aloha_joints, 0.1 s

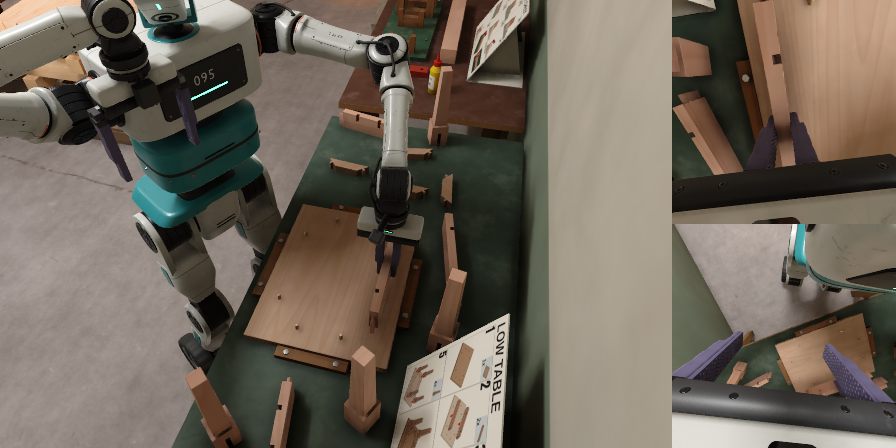R joints 144 48 -95 125 -40 98 -101, 252 -172 1199, 0 0 -100, 0 100 0, 128. L joints 90 20 -111 71 -82 70 -10, 546 129 859, 0 0 -100, -86 -51 0, 20. Torso joints 397. Base. Camera 989 -424 1765, -50 46 -73, 69 72 -3
[1.579, 0.353, -1.940, 1.240, -1.438, 1.230, -0.177, 0.15, 2.516, 0.840, -1.661, 2.178, -0.700, 1.713, -1.768, 1.00, 0.397, 0.000, 0.000, 0.000]

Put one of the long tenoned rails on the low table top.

[1.572, 0.349, -1.942, 1.233, -1.442, 1.224, -0.177, 0.00, 2.516, 0.840, -1.661, 2.179, -0.700, 1.712, -1.768, 1.00, 0.397, 0.000, 0.000, 0.000]
